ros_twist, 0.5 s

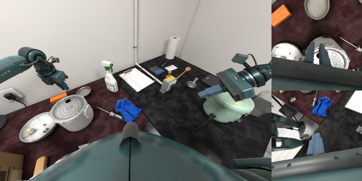R 336 -287 296, 11 70 -71, 99 -17 -1, 0. L 499 397 198, 11 1 -99, -20 -98 -3, 13. Base. Head -2 47. Camera 109 -4 581, 68 -3 -74, -4 -100 0

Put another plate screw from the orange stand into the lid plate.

right_twist: {linear: {x: 0.000, y: 0.000, z: 0.000}, angular: {x: 0.00, y: 0.00, z: 0.00}}
right_gripper: {position: 0.003}
left_twist: {linear: {x: 0.044, y: 0.106, z: -0.020}, angular: {x: -0.02, y: -0.17, z: 0.67}}
left_gripper: {position: 0.013}
cmd_vel: {linear: {x: 0.000, y: 0.000}, angular: {z: 0.000}}
head: {pan: 0.00, tilt: 0.00}
